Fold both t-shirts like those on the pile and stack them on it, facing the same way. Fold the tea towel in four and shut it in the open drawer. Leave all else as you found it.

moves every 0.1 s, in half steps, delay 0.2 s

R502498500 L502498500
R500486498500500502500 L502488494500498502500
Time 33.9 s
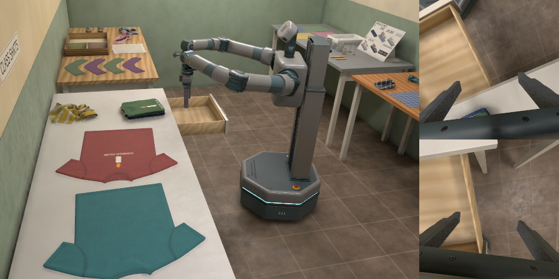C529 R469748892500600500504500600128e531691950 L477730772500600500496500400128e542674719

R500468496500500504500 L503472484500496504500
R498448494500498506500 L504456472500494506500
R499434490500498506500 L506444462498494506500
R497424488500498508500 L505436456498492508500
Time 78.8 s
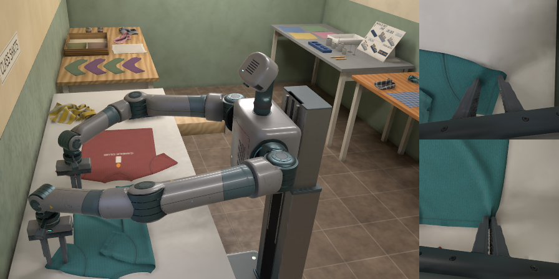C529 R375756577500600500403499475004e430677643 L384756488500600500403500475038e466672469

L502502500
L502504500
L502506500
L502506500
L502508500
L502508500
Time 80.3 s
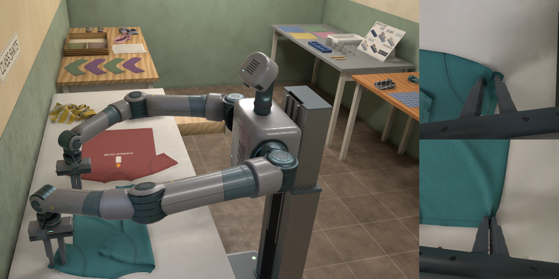C529 R375756577499600500403499475004e430677643 L385756488500600500403500475025e467672468

L510506503500500500495
L510506503
L510506503500500500496
L510506503
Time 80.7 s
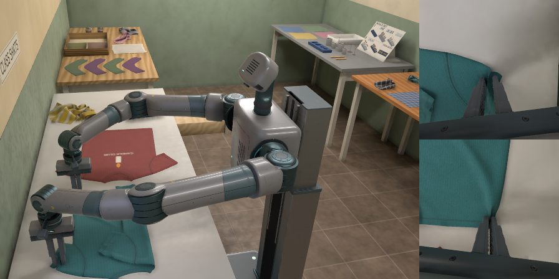C529 R375756577499600500403499475004e430677643 L386756489500600500403500475016e467672467

L510506503500500498497
L510506503
L510506503500500498497
L510506503
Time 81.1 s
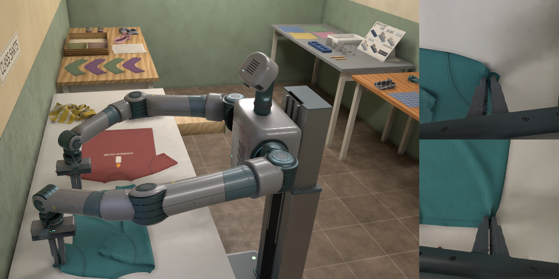C529 R375756577499600500403499475004e430677643 L387756489500600500403500475009e468671466

L510506501
L510506501
L510506501
hold
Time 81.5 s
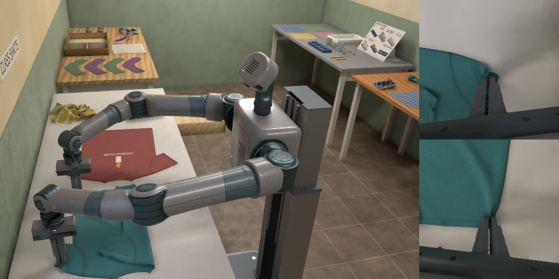C529 R375756577499600500403499475004e430677643 L387756489500600500403500475004e468671466

hold
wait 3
R502500502 L506496502500500502500
R502496502502500504500 L508484502498500504500
R504490504500500506500 L510470503498500506500
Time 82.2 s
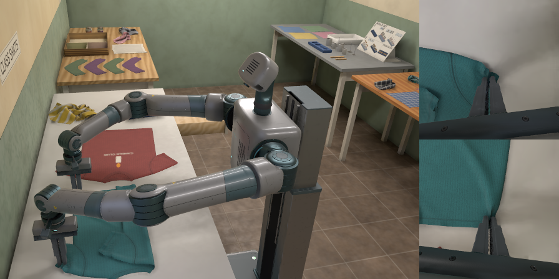C529 R375756577499600500403499475004e430677643 L388756489500600500403500475004e468671465

R506484504499500510500 L512456503498500508500
R510478505497500512500 L520450505497500510500
R514474503497500514500 L525446509497500512500
R516474505497500514500 L533446510497500512500e526458461
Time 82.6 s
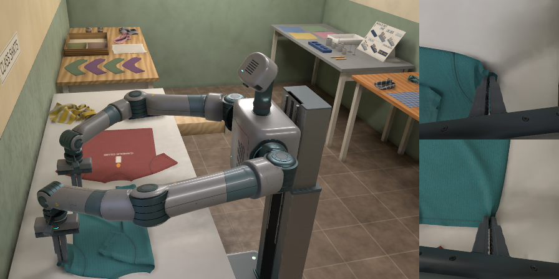C529 R375756578498600500403498475004e430676645 L389754489498600499403497475004e470668461

R520476505495500514500 L541444512497500512500e530454460
R526476507495500514500 L551446515497500512500e534450458
R531476510495500516500 L561446520497500514500e539454454
R535476512495500516500 L571452522497500514500e541458454
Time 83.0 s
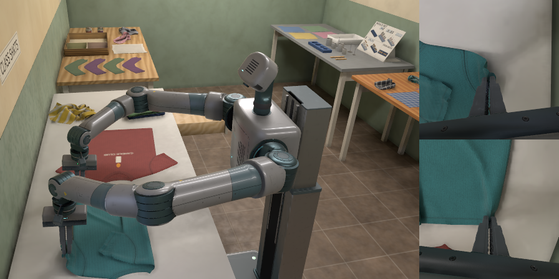C529 R377752579489599498404488475004e431674651 L394744491490599497404490475004e475660454

R537478512495500518500 L581458523497500514500
R541482512495500518500 L587466525497500514500
R543486515495500518500 L591474527497500514500
R545490515495500518500 L592484529497500514500
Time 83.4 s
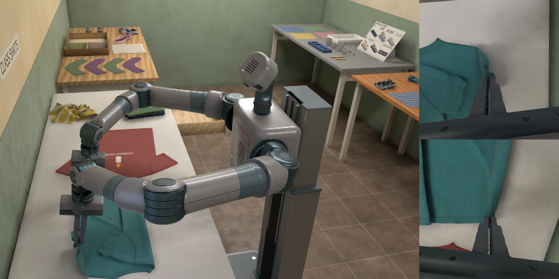C529 R382748580479598495405479476004e433672660 L404736494482598495405481476004e482652446

R545492515495500518500 L592492529497500516500e532482472
R543498515495500518500 L593504527495500516500
R541502514495500518500 L589514525495500514500
R539508512495500518500 L581524525497500514500
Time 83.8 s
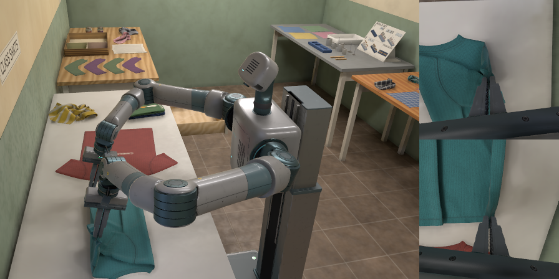C529 R389746583469595493408468477004e436671668 L419733499473596493407472476004e489648439

R535510512497500518500 L573532522497500512500
R529512510497498516500 L563540520497500512500
R525514509497500516500e509512519 L555542515497500512500
R520516507497500514500 L545544513497500512500
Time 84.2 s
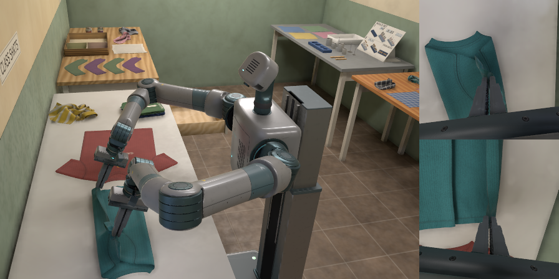C529 R396747585459591490412458478004e439673674 L433736503464593491410463477004e492649436

R518516505495500514500 L535544512497500512500
R514516505497500514500 L526544507497500510500e486536507
R510516503497500512500 L518544505497500510500
R506514502497500512500 L512538503497500510500
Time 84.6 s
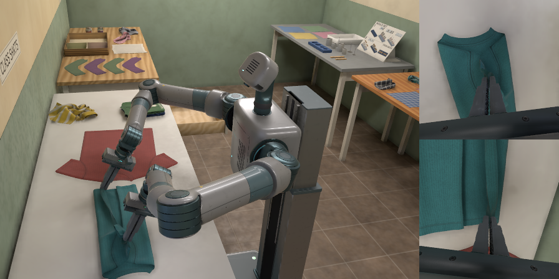C529 R399750586453587489415451478004e440676677 L440743505459590489412457477004e491654436

R506512500497500510500 L510534503498500508500
R504506500 L506522502
hold
R502500500 L502504500500500502500
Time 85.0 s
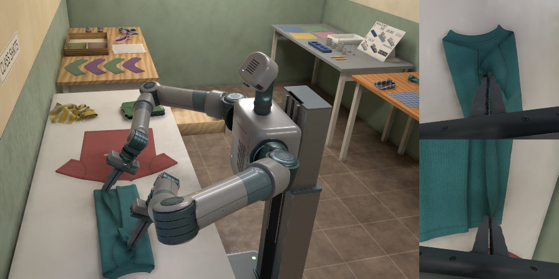C529 R400752587447584487419445479004e441679678 L443750506454588488415452478004e489660437

hold
hold
hold
R496496498498498502500 L494492498
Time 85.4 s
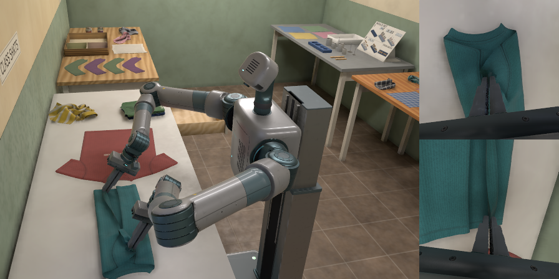C529 R400753587445582487420443479004e441680678 L443752506452587487416450478004e488662437

R492492496498498502510 L486486495500502502505
R492492498498498502505 L486486495
R496492498 L494490498500500502509
R500494500 L500494500500500500500
